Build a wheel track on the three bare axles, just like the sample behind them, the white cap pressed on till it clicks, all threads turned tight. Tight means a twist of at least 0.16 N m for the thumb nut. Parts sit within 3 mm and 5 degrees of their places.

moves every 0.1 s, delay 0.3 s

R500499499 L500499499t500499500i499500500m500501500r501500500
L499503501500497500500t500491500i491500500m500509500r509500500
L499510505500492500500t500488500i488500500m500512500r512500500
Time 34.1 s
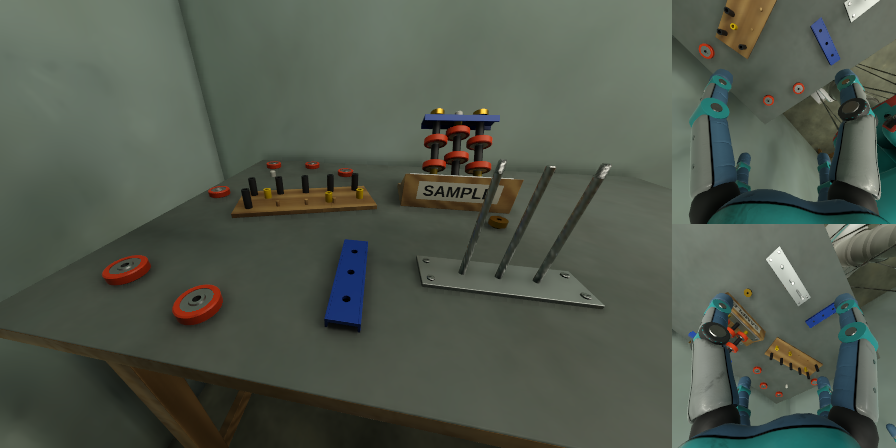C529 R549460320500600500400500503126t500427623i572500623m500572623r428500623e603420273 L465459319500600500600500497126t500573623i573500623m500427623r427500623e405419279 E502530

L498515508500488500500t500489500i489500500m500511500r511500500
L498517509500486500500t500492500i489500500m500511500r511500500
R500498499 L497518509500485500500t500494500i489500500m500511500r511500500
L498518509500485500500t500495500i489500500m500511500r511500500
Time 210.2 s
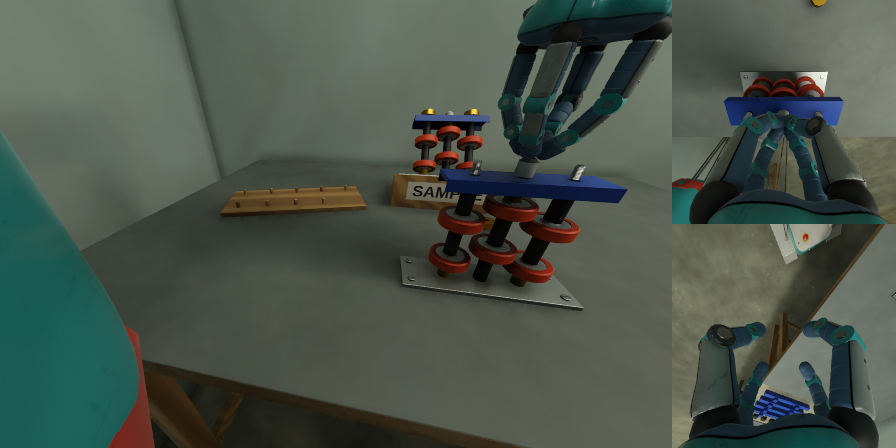C529 R601497231500600500541500591057t500465623i535500623m500535623r465500623e609424161 L549508307500600500583500556003t500508624i508500624m500491624r493500625e483458339 E544530

L499504499r510500495
L500506500r511500497
L500508500t500491496i488500494m500512494r516500496
L499511500
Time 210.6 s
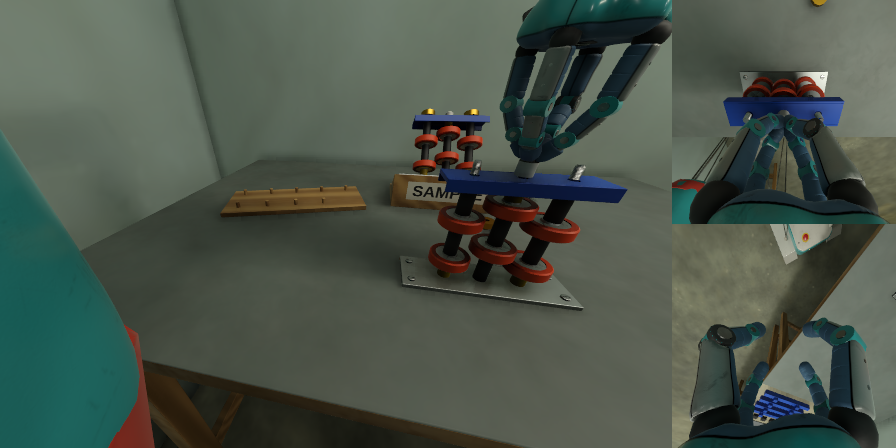C529 R601497231500600500541500591057t500465623i535500623m500535623r465500623e609424161 L549508307500600500583499556000t500507624i507500624m500493624r493500625e483459339 E544530

L499514501r515500494
L499516501r514500493
L499517501
hold
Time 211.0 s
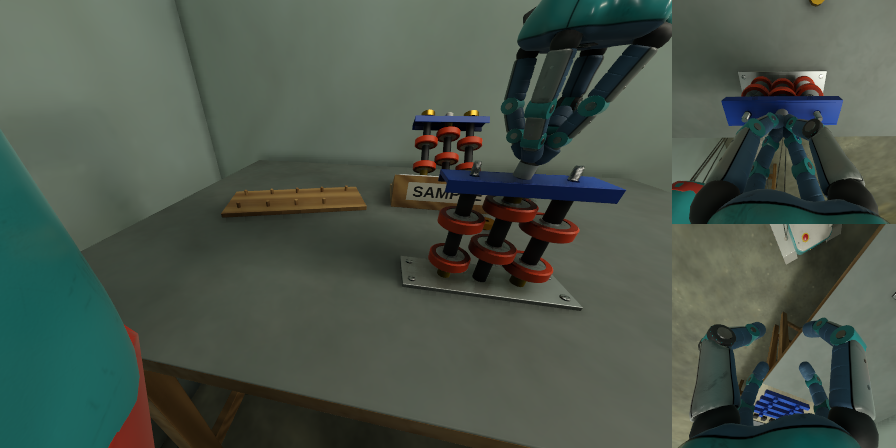C529 R601497231500600500541500591057t500465623i535500623m500535623r465500623e609424162 L549508307501600500583499556001t500507625i507500625m500493624r496500627e484459340 E544530

L499518501
Lt500493496i491500496m500508496r510500495
Lt500494496
hold
Lr509500495
L499517501m500507495
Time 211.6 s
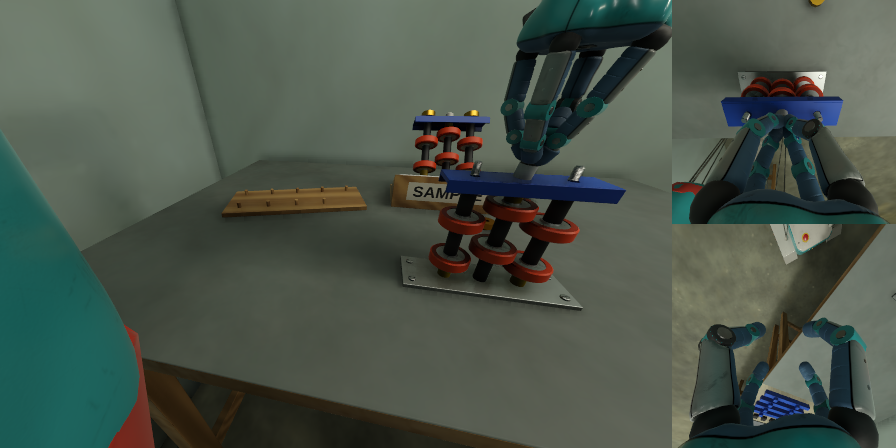C529 R601497231500600500541500591057t500465623i535500623m500535623r465500623e610424162 L549509307502600501582498556001t500507625i507500625m500493624r496500627e484459340 E544530

L499513501r509500496
L499508501t500495497m500507496
L499502501r509500496
L499496501t500495496
L501489503500501501500m500507496r508500495
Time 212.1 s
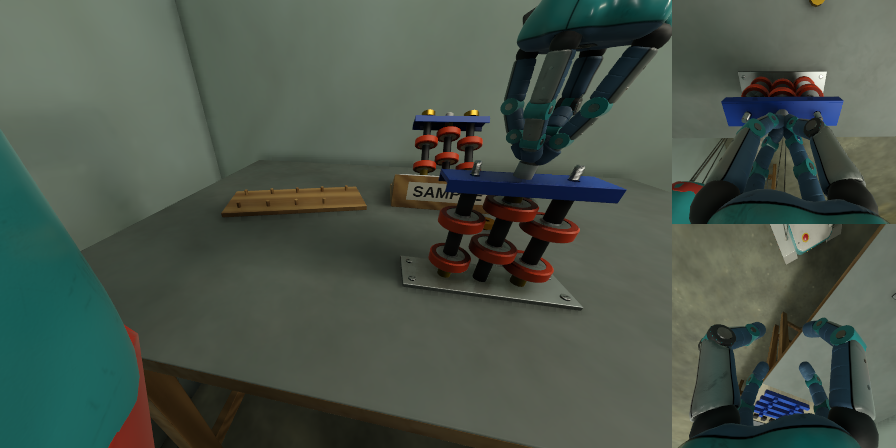C529 R601497231500600500541500591057t500465623i535500623m500535623r465500623e609424162 L549508307501600500583499556001t500507624i507500625m500492624r495500627e484459340 E544530

L503483507500502500500r506500493
L510486516500506500500t500500498i498500497m500501497r500500495
L517495528500509500500t500512500i510500499m500489500r488500498
L522513535500512500500t500520500i519500499m500480500r479500499
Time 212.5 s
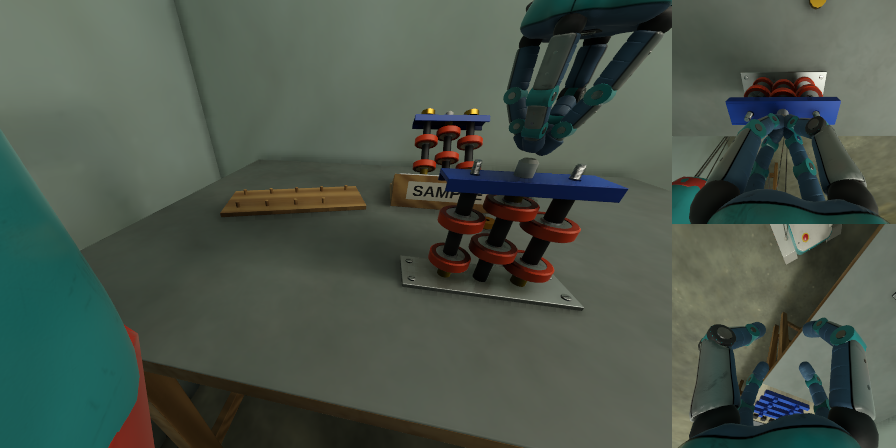C529 R601497231500600500541500591057t500465623i535500623m500535623r465500623e609424161 L549506308500600500583500556002t500508624i507500625m500492624r495500627e484458339 E544530

L524529537500514500500t500518500i519500500m500481500r480500500
L523539536500516500500m500488500
L521544534500516500500t500503500
L518545530501515499500r498500500
